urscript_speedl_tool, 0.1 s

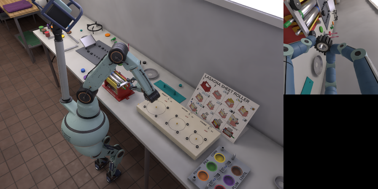R -53 1027 1234, -49 18 85, 55 -70 46, 19, tips 0 -38 149, 6 4 146, -7 4 146. Base. Camera 1250, 0 69 72, 100 0 0

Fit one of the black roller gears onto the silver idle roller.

speedl(in_tool([-0.067, -0.079, 0.049, 0.00, 0.00, 0.00]), a=5)
rq_move(247)
set_thumb([0.000, 0.000, 0.000])
set_index([0.000, 0.000, 0.000])
set_middle([0.000, 0.000, 0.000])
set_base([0.000, 0.000, 0.00])
